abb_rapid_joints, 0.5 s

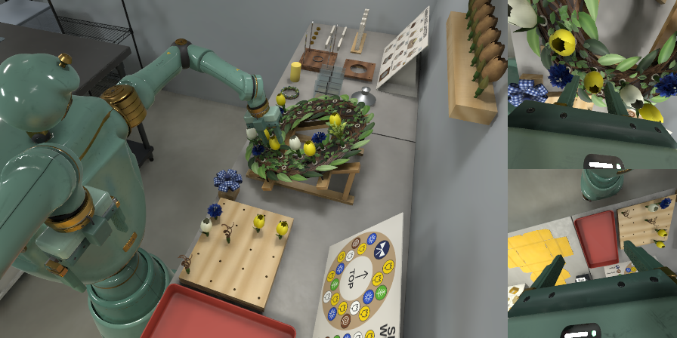R joints 132 42 -80 117 -99 135 -147, 307 -164 432, 0 0 -100, 0 100 0, 110. L joints 110 92 -106 116 102 -83 -39, 422 468 179, 35 2 -94, 94 1 35, 47. Torso joints 364. Base. Camera 662 -338 971, -24 62 -75, 94 35 -1
T_ROB_R: MoveAbsJ [132.1,42.4,-79.6,116.9,-99.2,135.4,-147.3], vmax, fine, tool0;
T_ROB_R: g_MoveTo 110.0;
T_ROB_L: MoveAbsJ [109.7,92.2,-106.3,116.3,102.0,-82.9,-39.1], vmax, fine, tool0;
T_ROB_L: g_MoveTo 46.6;
Set_torso [364.1];
Set_base [0.0,0.0,0.0];

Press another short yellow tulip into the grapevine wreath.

T_ROB_L: MoveAbsJ [112.7,92.8,-98.4,122.6,111.9,-96.4,-30.7], vmax, fine, tool0;
Set_base [0.1,0.0,0.0];
